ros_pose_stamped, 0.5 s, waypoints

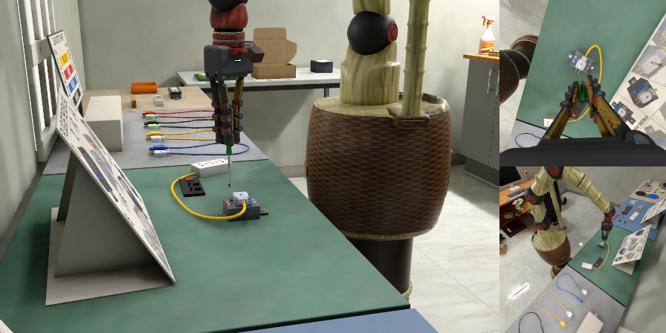R 406 400 170, 1 0 -100, 74 67 0, 16. Base. Camera 377 1470 419, -1 -96 -29, -100 1 -1
pose: {position: {x: 0.4061, y: 0.4000, z: 0.1701}, orientation: {x: 0.406, y: 0.914, z: 0.001, w: 0.003}}
gripper: {position: 0.0156}
base: {forward: 0.0000, left: 0.0000, turn_left: 0.000}

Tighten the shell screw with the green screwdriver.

pose: {position: {x: 0.3980, y: 0.4074, z: 0.1794}, orientation: {x: -0.117, y: 0.993, z: 0.001, w: 0.001}}
gripper: {position: 0.0069}
base: {forward: 0.0000, left: -0.0001, turn_left: 0.000}
